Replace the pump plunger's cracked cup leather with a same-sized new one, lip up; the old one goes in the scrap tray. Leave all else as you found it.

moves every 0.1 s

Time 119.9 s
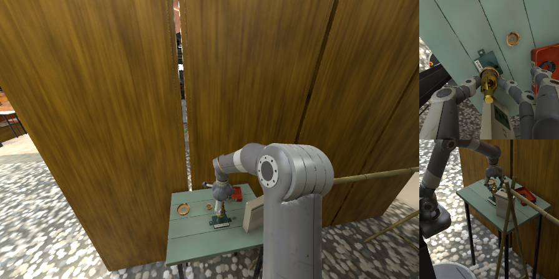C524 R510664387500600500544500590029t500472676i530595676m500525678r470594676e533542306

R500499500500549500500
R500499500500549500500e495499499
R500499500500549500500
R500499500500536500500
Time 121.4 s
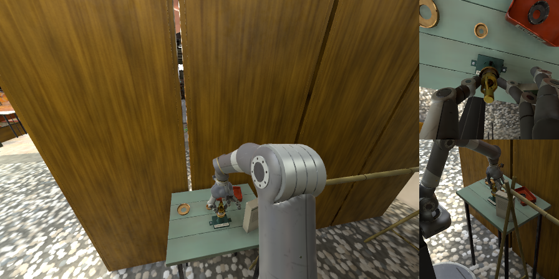C524 R510664387500600500594500534032t500471676i530595676m500526679r470594676e529542306

R500499500500475500500t500497500m500503500
R500500499500458500500t500496500i500502499m500505500r500502499
R501500499500450500500t500494500i500515492m500506500r500515492
R500500500500449500500t500496500i500517491r500520489
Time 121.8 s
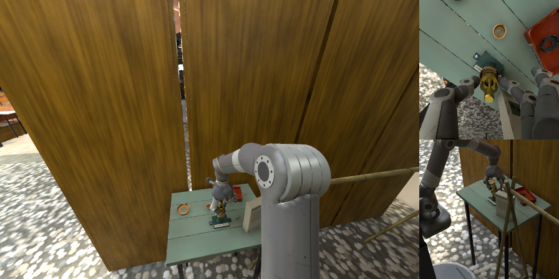C524 R510664387500600500561500579040t500467676i530599674m500531679r470598675e531542306

R500500500499449500500i500516490r500520488
R500500500499449500500i500515489r500516488e513502503
R500500500500449500500i500513490r500511491
R501500500500449500500i500509493r500508494
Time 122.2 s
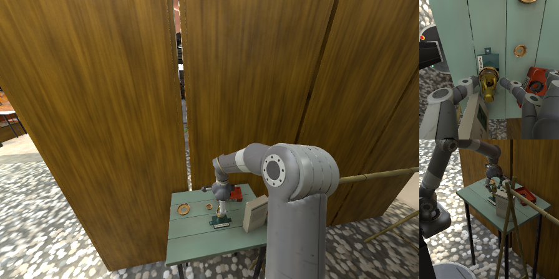C524 R510664387501600500486500599045t500465676i530619661m500534679r470620660e536543307

R500500500499449500500i500505496
R500500500499449500500
R500500500500450501500
R500500499500450500500i500501499
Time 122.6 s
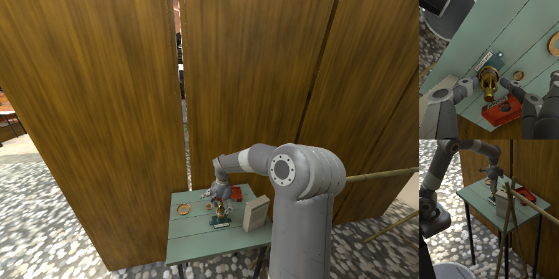C524 R510664387500600500419500559045t500465676i530624657m500534679r470625657e540544308

R500500500500449500500e514504504
R500500500500449500500
R501500500500449500500
R500500500499450500500
